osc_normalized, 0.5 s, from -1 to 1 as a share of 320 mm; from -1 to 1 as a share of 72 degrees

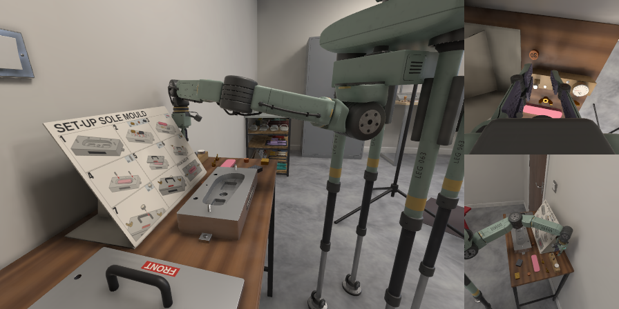R 657 -455 883, 5 9 -99, -54 -83 -10, 34. Base. Camera 826 409 1109, -40 -87 -29, -90 43 -4

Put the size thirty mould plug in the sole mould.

[0.074, 0.011, -0.099, 0.008, 0.000, -0.064, 0.44, 0.000, 0.000, 0.000]
